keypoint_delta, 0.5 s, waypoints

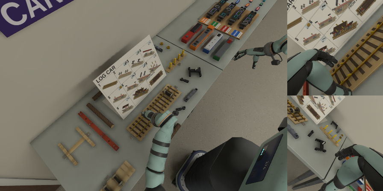R 513 654 560, 0 100 0, -76 0 65, 81, tips 13 -10 103, 18 89 104, 3 90 105. L 6 782 293, 1 100 0, 75 -1 -66, 64, tips 13 -1 105, 20 -78 105, 5 -78 105. Base. Camera 1711, -4 87 49, 100 4 0

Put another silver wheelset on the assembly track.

R500500500 L399491330504499498497499504t500500500i500500500m500500500 B500500500
